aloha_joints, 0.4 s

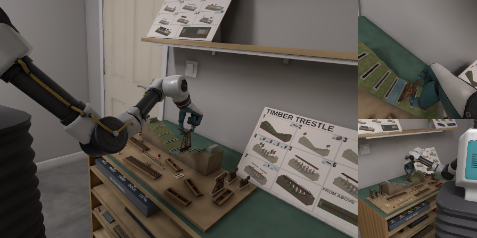R joints 26 32 87 16 -79 22, 543 -474 136, 0 0 -100, 90 -43 0, 32, tips 14 14 124, 15 79 125, 6 45 63, -10 43 56, -22 42 51. Torso joints 410. Base. Camera -255 -702 462, 90 30 -32, 35 -93 9
[0.454, 0.554, 1.526, 0.286, -1.377, 0.387, 0.34, 0.014, 0.014, 0.124, 0.015, 0.079, 0.125, 0.006, 0.045, 0.063, -0.010, 0.043, 0.056, -0.022, 0.042, 0.051, 0.410, 0.000, 0.000, 0.000]

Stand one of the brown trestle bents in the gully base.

[0.448, 0.552, 1.523, 0.293, -1.373, 0.391, 0.18, 0.015, 0.030, 0.122, 0.016, 0.063, 0.123, 0.006, 0.045, 0.063, -0.010, 0.043, 0.055, -0.021, 0.041, 0.052, 0.410, 0.000, 0.000, 0.000]
